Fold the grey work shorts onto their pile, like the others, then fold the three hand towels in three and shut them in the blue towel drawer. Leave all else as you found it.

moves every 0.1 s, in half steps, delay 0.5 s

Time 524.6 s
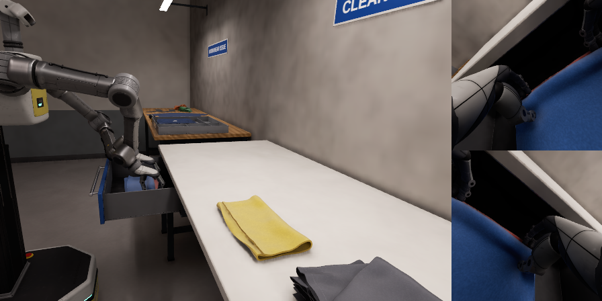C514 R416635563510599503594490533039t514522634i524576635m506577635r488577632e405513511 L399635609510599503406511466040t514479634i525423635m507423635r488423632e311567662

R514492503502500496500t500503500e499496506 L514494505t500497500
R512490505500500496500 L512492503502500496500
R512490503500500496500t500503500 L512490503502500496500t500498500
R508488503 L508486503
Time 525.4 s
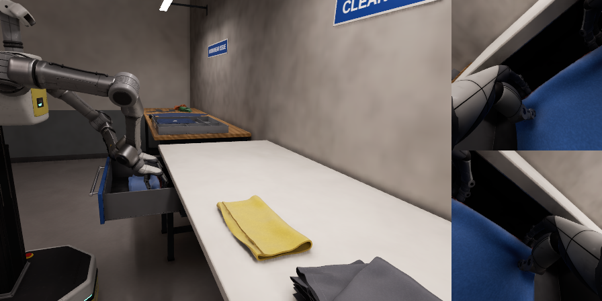C514 R421633564513599505593486533036t514524634i524576635m506577635r488577632e405512512 L404633610513599505407514467036t514475634i525423635m507423635r488423632e313567661

R482432494497500508500 L483432492497500508500t500501500
R478428494497500510500 L477428492497500510500
R475426490497500510500 L473426490497502510500e514466521
R471426489497500510500 L473424490497500510500e518464520
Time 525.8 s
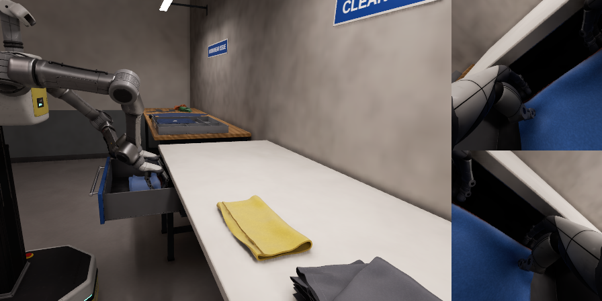C514 R421629564514599505593485533035t514526634i524576635m506577635r488577632e406510511 L405629611514599505407515467035t514474634i525423635m507423635r488423632e313566662

R473426490495500512500 L475426490497500512500e519464516
R481426492495500512500 L481426492497500512500e521464512
R488426495497500510500 L488426495499500510500
R494426497497500508500 L494424495499500508500
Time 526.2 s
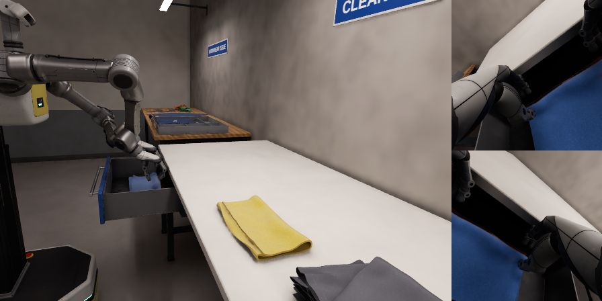C514 R417615563509600503594491533036t514525634i524576635m506577635r488577632e407497509 L401615609509600503406509466036t514476634i525423635m507423635r488423632e315560666

R498424498497500506500e481424492 L498422498499500506500
R500424498497500506500e477424492 L498422500497500506500
R498422500 L500420500499500506500
R498426500498500504500 L498426498499500506500e528456507
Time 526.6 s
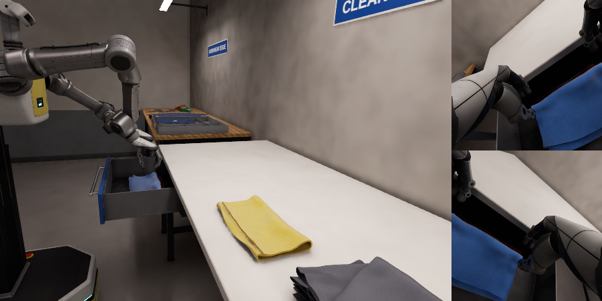C514 R413600561502600501594498534036t514525634i524576635m506577635r488577632e405481506 L396600608502600500406502466036t514475634i525423635m507423635r488423632e318553670

R500434500498500504500 L500434498
R500448498500500504500 L500446498
R498464498500500504500 L500464498500500502500
R500480498 L498480498
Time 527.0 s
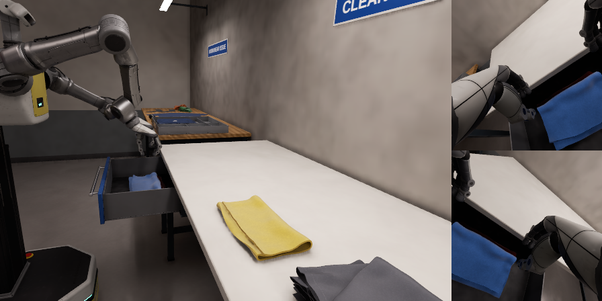C514 R412585561498600499594502534036t514525634i524576635m506577635r488577632e402465503 L396585608498600499406498466036t514475634i525423635m507423635r488423632e322546672

R500492500
hold
L498498500
hold
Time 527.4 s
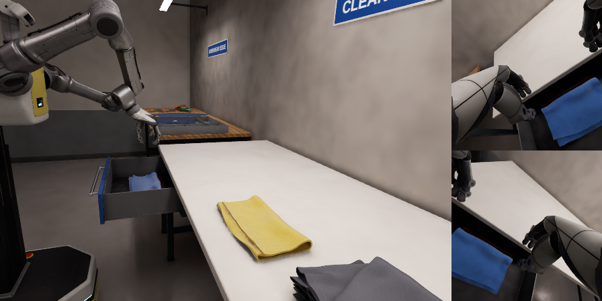C514 R412572561496600499594504534036t514525634i524576635m506577635r488577632e397453500 L396572607496600498406496466036t514475634i525423635m507423635r488423632e326538673

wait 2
B500497500
B501492500
B501485500
B501479500
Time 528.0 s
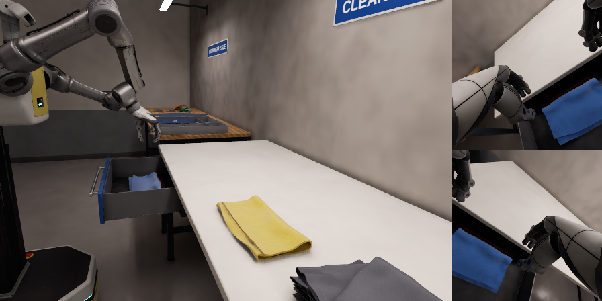C514 R412571561495600498594505533036t514525634i524576635m506577635r488577632e396451499 L396571607495600498406495466036t514475634i525423635m507423635r488423632e327537673

B501472500
B502466500
B503461500
B503456500
B503450500
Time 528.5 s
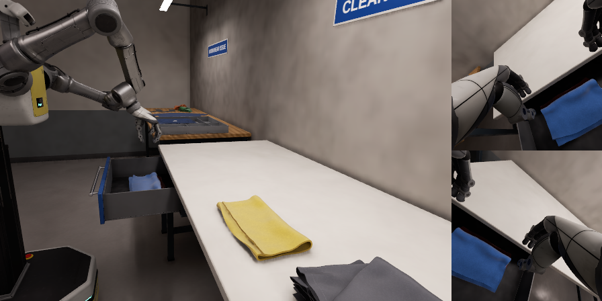C514 R413571559495600498594505533036t514525634i524576635m506577635r488577632e397451496 L397571605496600498406495466036t514475634i525423635m507423635r488423632e329537671

B503445500
B503441500
R498498496 B504437500
B504434500
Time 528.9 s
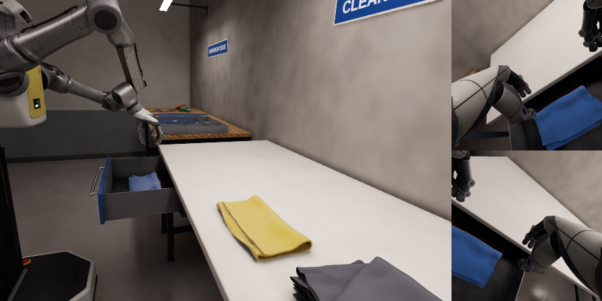C514 R419571546495600498594505533036t514525634i524576635m506577635r488577632e402451483 L402571592496600498406495466036t514475634i525423635m507423635r488423632e334537658

B504431500
B504429500
B505427501
B505425500
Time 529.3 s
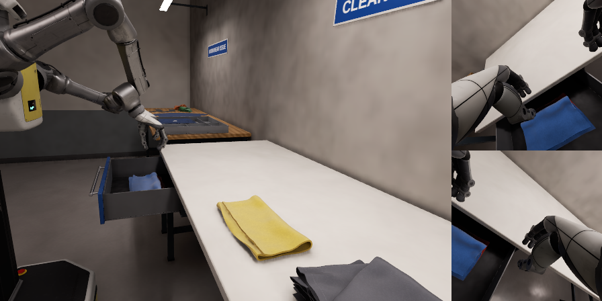C514 R427571525495600498594505533036t514525634i524576635m506577635r488577632e411451463 L411571571495600498406495466036t514475634i525423635m507423635r488423632e343537637

B504424500
B504423500
B505423500
B505424500
